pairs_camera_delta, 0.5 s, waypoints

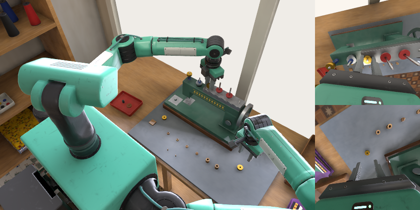R 366 205 1013, 7 64 76, -54 -62 57, 40. L 240 -95 1126, 6 64 76, 46 66 -59, 23. Base. Camera 1068, -6 -64 -76

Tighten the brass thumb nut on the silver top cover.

R: position x=+0 y=+1 z=+1 | L: position x=+0 y=+0 z=+0 rotation rx=+1.1 ry=+12.0 rz=+14.7 grip=+11 | base forward=+0 left=+0 turn_left=+0.0
